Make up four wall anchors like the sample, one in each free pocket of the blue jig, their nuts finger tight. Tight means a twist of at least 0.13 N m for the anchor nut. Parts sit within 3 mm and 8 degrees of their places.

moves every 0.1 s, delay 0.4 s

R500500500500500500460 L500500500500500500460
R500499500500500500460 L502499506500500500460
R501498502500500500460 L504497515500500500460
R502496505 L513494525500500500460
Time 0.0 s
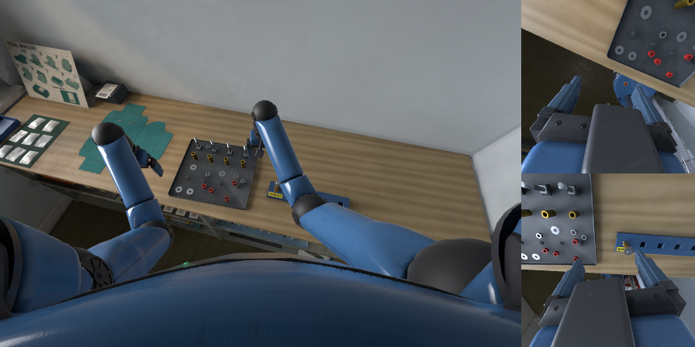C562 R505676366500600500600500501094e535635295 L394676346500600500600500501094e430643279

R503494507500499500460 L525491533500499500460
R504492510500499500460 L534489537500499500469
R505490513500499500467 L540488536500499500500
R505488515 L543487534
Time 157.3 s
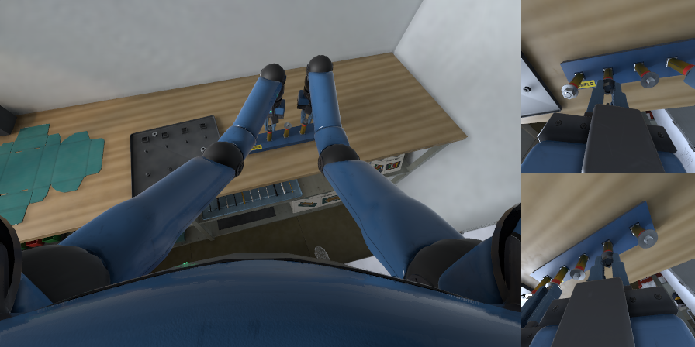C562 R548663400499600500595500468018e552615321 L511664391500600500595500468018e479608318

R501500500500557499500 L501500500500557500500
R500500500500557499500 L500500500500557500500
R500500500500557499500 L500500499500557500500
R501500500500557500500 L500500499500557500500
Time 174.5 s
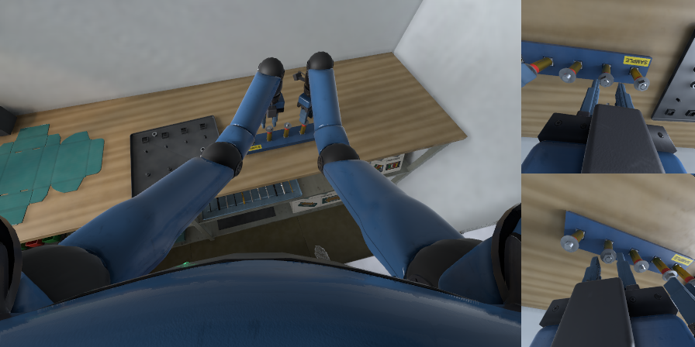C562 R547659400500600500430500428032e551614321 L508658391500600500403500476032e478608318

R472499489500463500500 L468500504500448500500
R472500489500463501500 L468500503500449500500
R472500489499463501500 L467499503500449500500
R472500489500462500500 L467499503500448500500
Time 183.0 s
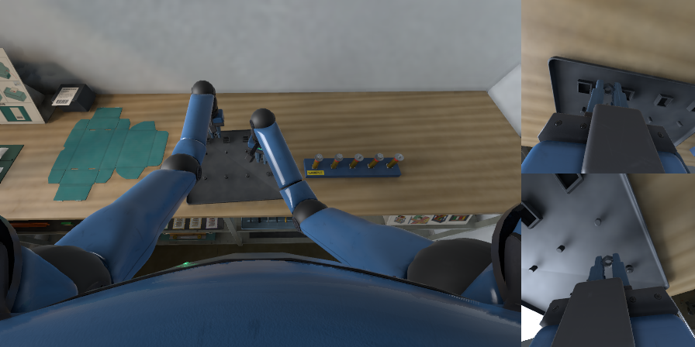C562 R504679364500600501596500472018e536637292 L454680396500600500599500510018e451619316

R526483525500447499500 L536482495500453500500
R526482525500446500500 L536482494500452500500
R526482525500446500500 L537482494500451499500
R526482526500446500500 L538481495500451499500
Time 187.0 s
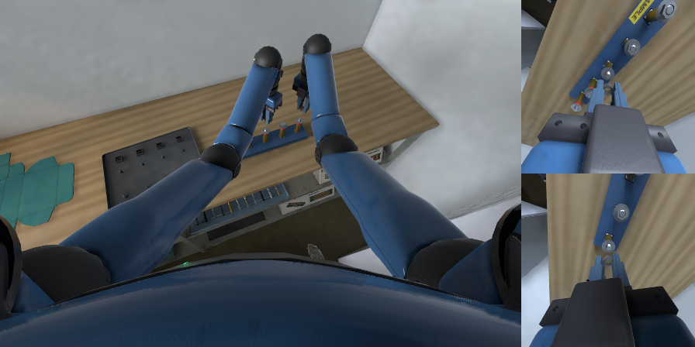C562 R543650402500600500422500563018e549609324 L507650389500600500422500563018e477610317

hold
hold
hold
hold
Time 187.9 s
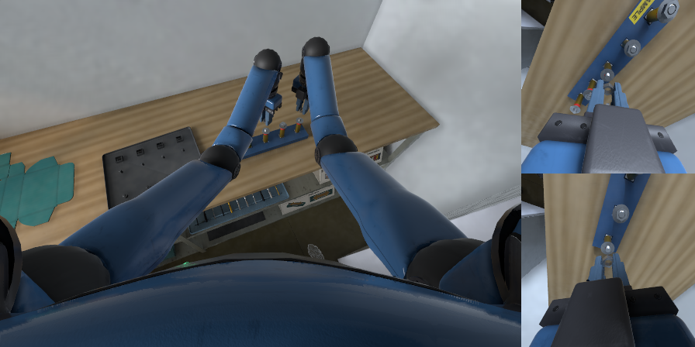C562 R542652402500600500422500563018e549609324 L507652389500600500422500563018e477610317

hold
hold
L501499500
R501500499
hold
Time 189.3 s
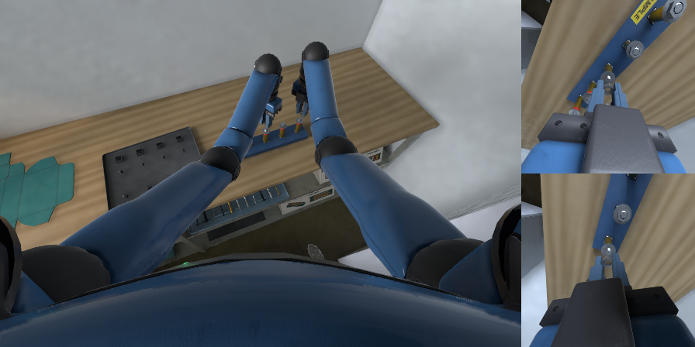C562 R543657402500600500422500563018e549611323 L507657388500600499422500563018e476611316

hold
hold
hold
R501500499500524500500 L500501500500524500500
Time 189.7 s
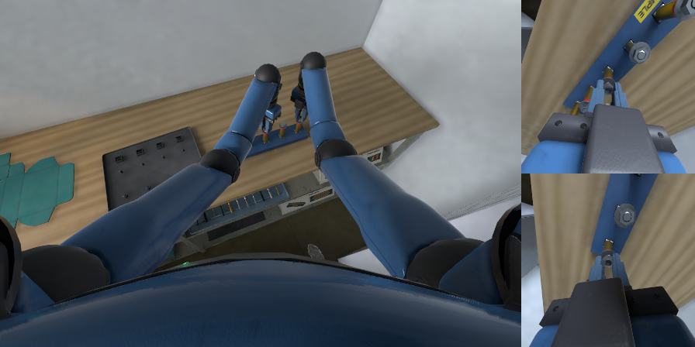C562 R542663402500600500422500563018e549612323 L507663388500600500422500563018e476612315

R501500499500548500500 L500500500500548500500
R500500499500556500500 L500500500500557500500
R500500500499557500500 L500500500500557500500
R500500500499557500500 L500500499500557500500
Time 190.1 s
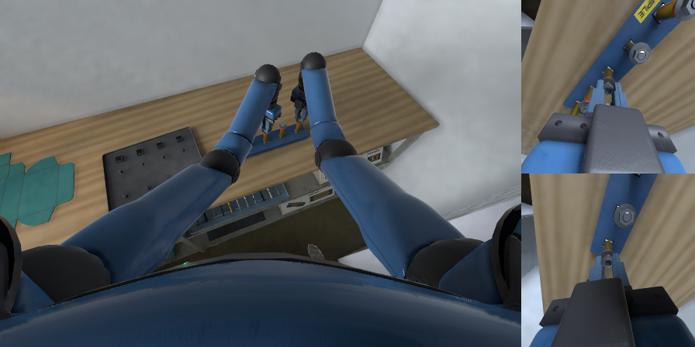C562 R543663402500600501433499574018e549612323 L507663388500600500432500574018e476612315

R500500499500557499500 L500500499500557500500
R500500499500557499500 L500500500499557500500
R501500500500557500500 L500500500499557500500
R501500500500557500500 L500500499499557500500
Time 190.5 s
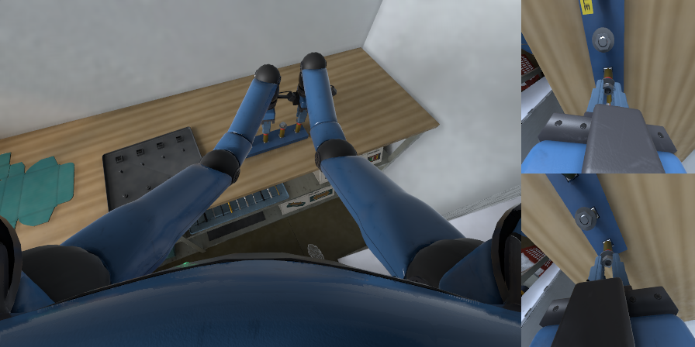C562 R543663402499600500513500599018e549612323 L507663388500600500512500599018e476613315

R500500500500557500500 L500500499500557500500
R500500500500557499500 L500500499500557500500
R500500500500557499500 L500500499499557500500
R501500500500557499500 L500500499499557501500
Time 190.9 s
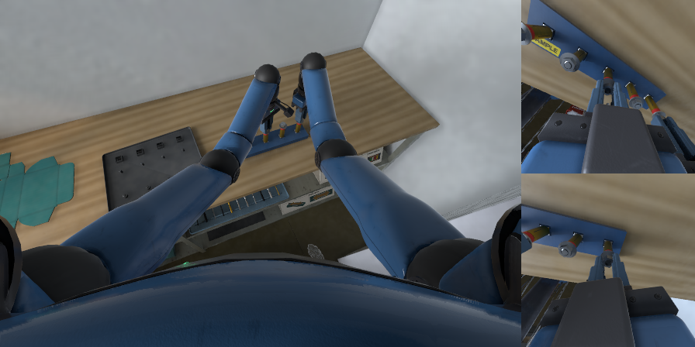C562 R543663402499600500584500554018e549612323 L507663389500600500584500554018e476612315

R501500500500557500500 L500500499500557501500
R501500500501557499500 L500500499500557500500
R501500500500557499500 L500500499499557500500
R500500500500558499500 L500500500499557501500
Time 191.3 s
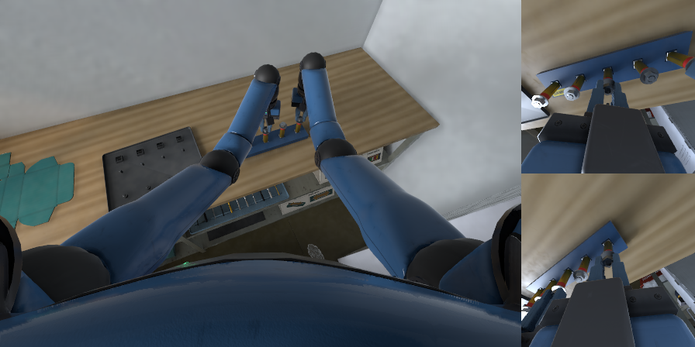C562 R542663402500600500596500471018e549611323 L507663389500600500596500471018e476613315

R500500500500557500500 L500500500500557500500
R500500500501557500500 L500500499500557500500
R501500500501557499500 L500500499500557500500
R501500500500557499500 L500500500500557500500
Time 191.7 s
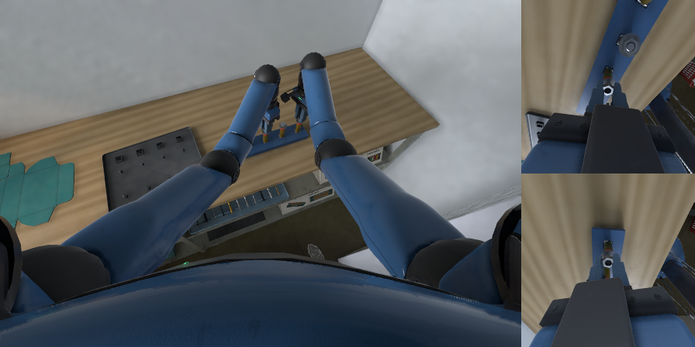C562 R542663402500600500548500413018e549612323 L507663388500600500549500413018e476613315

R500500500500557500500 L500500500500557500500
R500500500500557500500 L500500500500557500500
R501500500500553499500 L500500500500553500500
R501500500501533499500 L500500500500533500500
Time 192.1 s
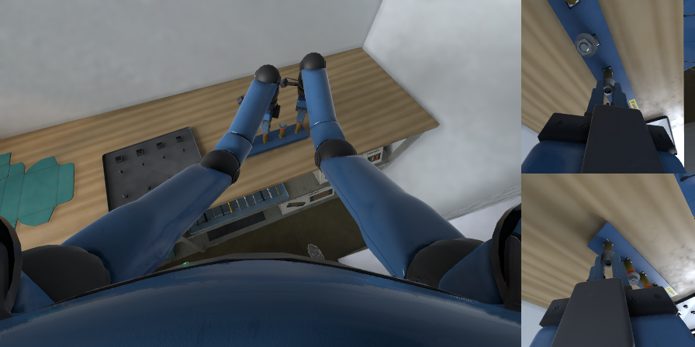C562 R542663402500600500454500411018e549611323 L507663388500600500454500411018e476613315

L500500499500512500500
R500500500500502500500
hold
L500500500
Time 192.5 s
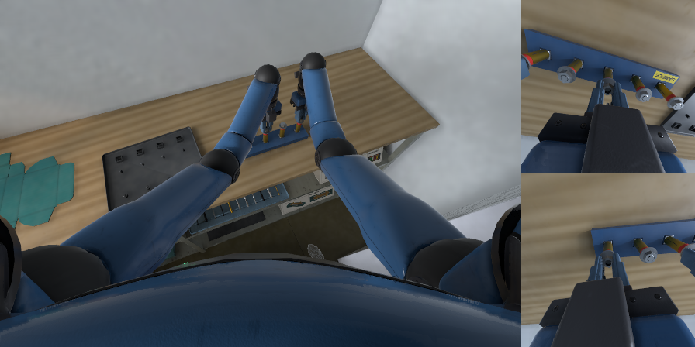C562 R542663402500600500407500463018e549612323 L507663388500600500407500463018e476612315

hold
R500500500500500499512 L500500500500500500512
hold
hold
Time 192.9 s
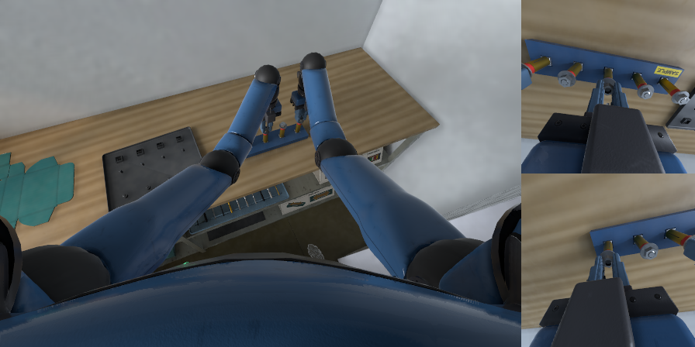C562 R542663402499600500406500465018e549611323 L507663388500600500407500465018e476613315

hold
hold
hold
R500499499500496500500 L500500500500496500500
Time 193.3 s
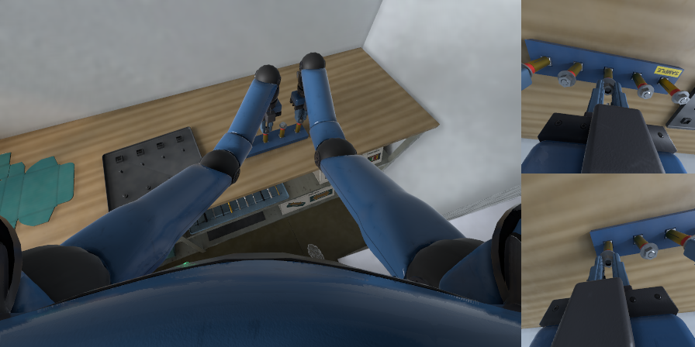C562 R542663402500600500406500465023e549611323 L507663388500600500406500465020e476613315

R500499499500475500500 L500499499500476500500
R500500500500454500500 L500499499500454500500
R500500500500445501500 L500500500500445500500
R500499500500443501500 L500500500500443500500
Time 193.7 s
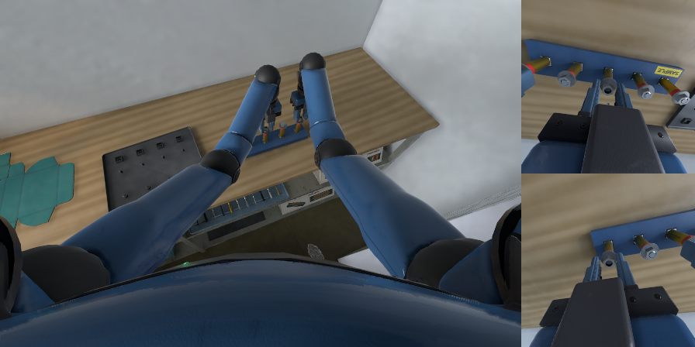C562 R542663402500600500407500462030e549611323 L507663388500600500407500462030e476613315

R500499499500443500500 L500499500500443500500
R500500499500443500500 L500499500500443500500
R500500500500443500500 L500499500500443500500
R500500500500443500500 L500500499500443500500
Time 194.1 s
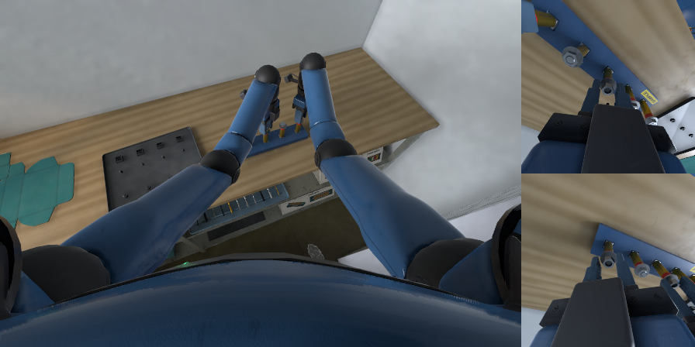C562 R543663402500600500460500408030e549612323 L507663388500600500460500408030e476613315

R500500500500443500500 L500500499500443500500
R500500499500443500500 L500500500500443500500
R500499499500443500500 L500499500500443500500
R500499500499443500500 L500499500500443500500
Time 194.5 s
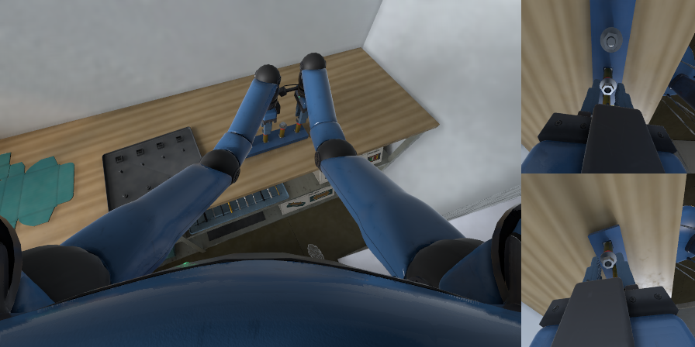C562 R543663402500600501545500411030e549612323 L507663388500600500545500411030e476613315

R500500500499443500500 L500500499500443500500
R500500500500443500500 L499500500500443500500
R500499500500444500500 L499500500500443500500
R500499500500444500500 L500499500500443500500
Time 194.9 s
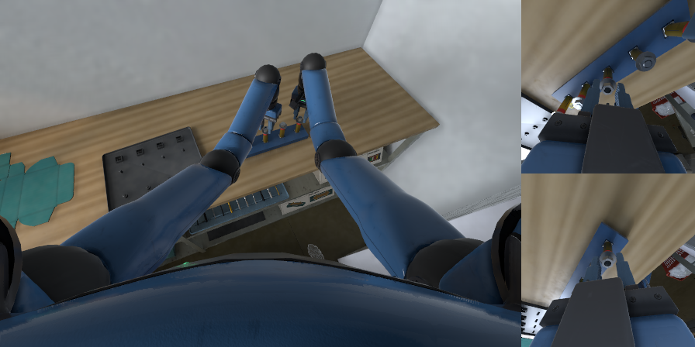C562 R542663402500600500594500466030e549612322 L507663388500600500594500466030e476612315

R500499499500443500500 L500500499500443500500
R500500499500443500500 L500500499500443500500
R500500500500443500500 L500500500500443500500
R500500500500443500500 L500499500500443500500
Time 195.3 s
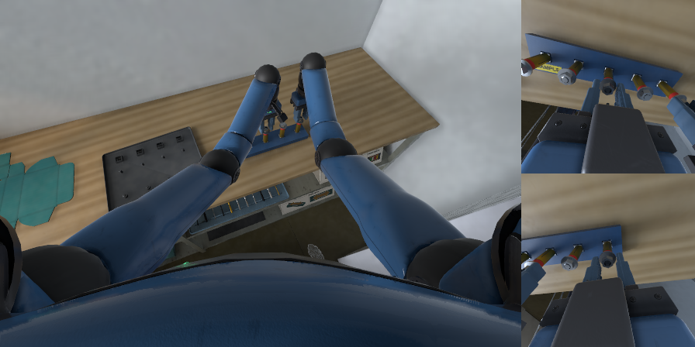C562 R543663402500600500581500559030e549611323 L507663388500600500580500560030e476612315

R500499500500443500500 L500499500500443500500
R500499500500443500500 L500500500500443500500
R500499500500443500500 L500500500501443500500
R500500499500447500470 L500500499501447501470
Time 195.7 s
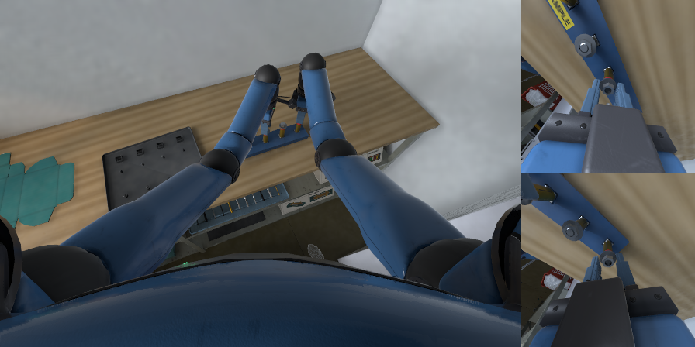C562 R543663402500600500506500600030e549612323 L507663388500600499506501600030e476612315

R500500499500467500500 L500500499500468500500
L500499500500489500500
L500499500
R500500500500500500500
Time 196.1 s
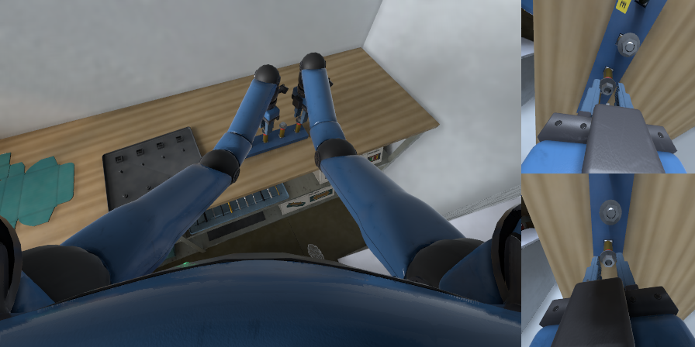C562 R543663402500600500429500571030e549612323 L507663388500600500429500570030e476613315

hold
R500500500500504500500 L500499500500504500500
R500500500500524500500 L500499500500524500500
R500500500500546500500 L500499500500546500500
R500500500501555500500 L500499500500555500500
